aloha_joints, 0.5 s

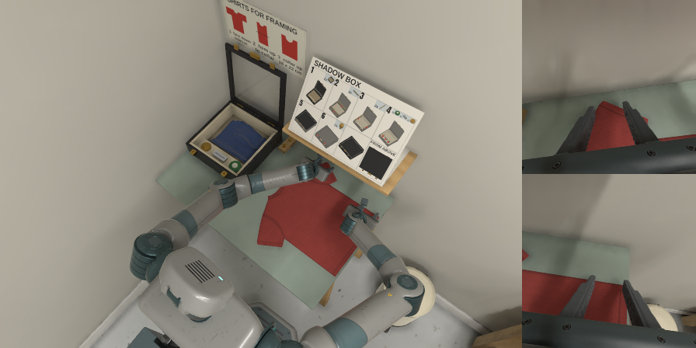R joints 69 25 -105 81 -156 55 -89, 789 -148 41, 68 -3 -73, -4 -100 1, 55. L joints 52 14 -61 58 20 -50 47, 875 127 39, 68 -2 -73, -4 -100 -1, 56. Torso joints 822. Base. Camera 61 -284 1565, 35 36 -87, 61 -79 -9
[0.909, 0.238, -1.072, 1.006, 0.343, -0.879, 0.818, 0.44, 1.209, 0.435, -1.833, 1.417, -2.721, 0.958, -1.558, 0.43, 0.822, 0.000, 0.000, 0.000]

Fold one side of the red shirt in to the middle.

[0.914, 0.232, -1.071, 0.988, 0.345, -0.869, 0.813, 0.44, 1.207, 0.433, -1.833, 1.407, -2.723, 0.950, -1.560, 0.43, 0.822, 0.000, 0.000, 0.000]
